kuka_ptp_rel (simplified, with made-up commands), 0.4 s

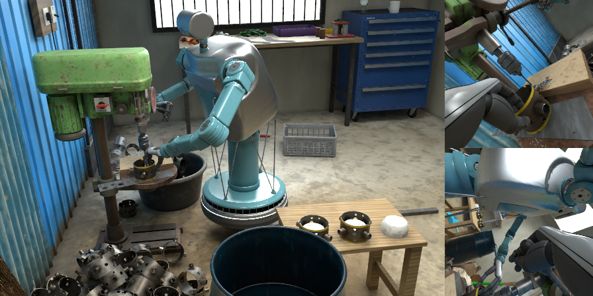R joints -29 40 25 118 -40 78 40, 313 -247 207, 48 72 -51, -30 67 68, 0, tips 15 53 120, 24 47 125, 5 38 120. L joints 79 31 -106 103 -13 -20 71, 495 -31 67, 18 -34 -92, -40 84 -38, 16, tips 15 -31 124, 21 -62 126, 4 -62 125. Torso joints 46. Base. Camera 1139 1700 897, -47 -79 -38, -85 52 -4

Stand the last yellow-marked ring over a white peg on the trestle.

R: PTP_REL {A1 -0.05, A2 -0.02, A3 0.03, A4 0.16, A5 -0.02, A6 -0.09, A7 0.06}
R: SET_thumb({thumb_x 1.1, thumb_y -0.5, thumb_z -0.6})
L: PTP_REL {A1 8.99, A2 -7.13, A3 -7.62, A4 -19.75, A5 1.65, A6 32.58, A7 -3.10}
L: GRIP(5.3)
L: SET_thumb({thumb_x 0.2, thumb_y -5.1, thumb_z 0.0})
L: SET_index({index_x 0.0, index_y 8.0, index_z -0.2})
L: SET_middle({middle_x 0.0, middle_y 5.9, middle_z 0.0})
